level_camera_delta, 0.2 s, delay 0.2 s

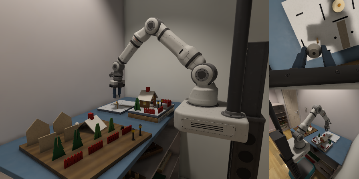R -134 267 1232, -8 99 7, 70 0 72, 33. Base. Camera 387, 0 17 98, 100 0 0

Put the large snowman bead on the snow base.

R502516513501500500495
